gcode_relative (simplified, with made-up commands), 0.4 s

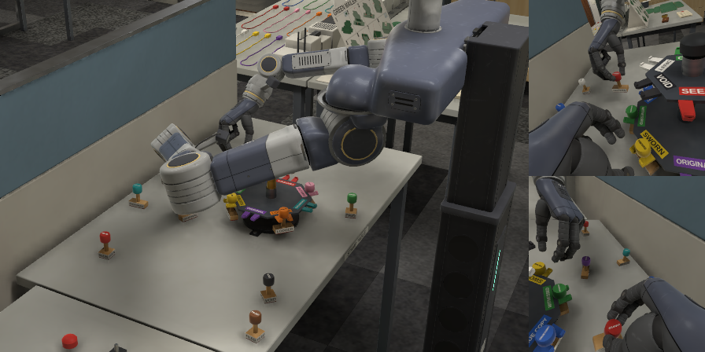R 536 -177 101, -27 29 -92, 72 69 1, 17, tips 15 30 124, 23 62 125, 6 62 125, -10 43 55, -22 42 51. L 483 21 100, -29 -24 -93, -51 86 -6, 38, tips 15 -20 125, 24 -72 126, 6 -72 125, -10 -41 59, -22 -41 53. Base. Camera -366 1414 1005, 41 -78 -47, -89 -46 1

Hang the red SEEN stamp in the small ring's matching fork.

T1 G91 G1 X-93.3 Y-45.2 Z1.7 A-0.5 B-0.4 C2.7 S2.5
T2 G91 G1 X54.2 Y76.9 Z2.8 A2.5 B-2.2 C6.0 S40.4
T2 M100 (thumb) -0.1 -1.1 0.1
T2 M100 (ring) 0.2 1.6 5.0
T2 M100 (little) -0.1 0.6 3.4
